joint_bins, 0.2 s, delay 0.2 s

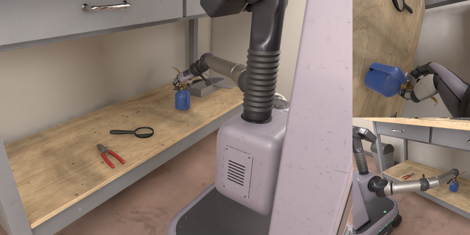R joints 96 54 84 37 -59 -50 -89, 661 -469 115, 44 -38 -81, 65 76 0, 32, tips 14 17 104, 18 61 105, 3 62 106, -10 55 102. Torso joints 113. Camera -202 554 592, 60 -67 -43, -75 -66 -2

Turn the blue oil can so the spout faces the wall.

129 128 127 129 128 128 129 54 128 128 128 128 128 128 128 128 128 128 128 128 128
